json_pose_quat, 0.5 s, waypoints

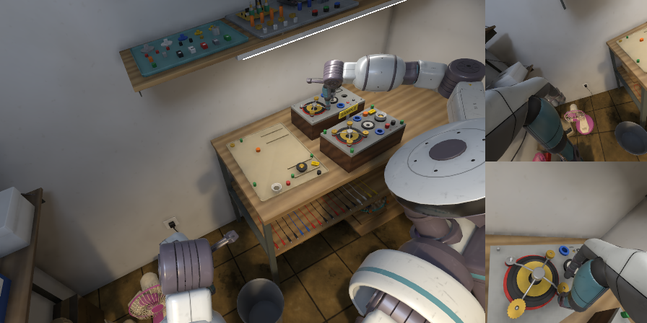R 768 -534 141, 0 0 -100, 45 -89 0, 19, tips 18 30 154, 23 83 155, 9 54 93. L 512 455 294, 0 0 -100, -100 0 0, 119, tips 21 14 152, 30 -130 154, 6 -130 154. Base. Camera 130 503 944, 59 -42 -69, -69 -71 -16
{"right": {"position": [0.768, -0.534, 0.141], "rotation": [0.001, -0.973, -0.231, -0.002], "gripper": 0.019, "thumb": [0.018, 0.030, 0.154], "index": [0.023, 0.083, 0.155], "middle": [0.009, 0.054, 0.093]}, "left": {"position": [0.512, 0.455, 0.294], "rotation": [0.001, -0.707, 0.707, 0.000], "gripper": 0.119, "thumb": [0.021, 0.014, 0.152], "index": [0.030, -0.130, 0.154], "middle": [0.006, -0.130, 0.154]}, "base": [0.000, 0.000, 0.000]}

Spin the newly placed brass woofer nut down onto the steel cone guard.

{"right": {"position": [0.746, -0.527, 0.140], "rotation": [-0.001, -0.973, -0.230, -0.002], "gripper": 0.015, "thumb": [0.021, 0.033, 0.153], "index": [0.022, 0.083, 0.155]}, "left": {"position": [0.513, 0.456, 0.293], "rotation": [0.000, -0.707, 0.707, 0.000]}, "base": [0.000, 0.000, -0.001]}
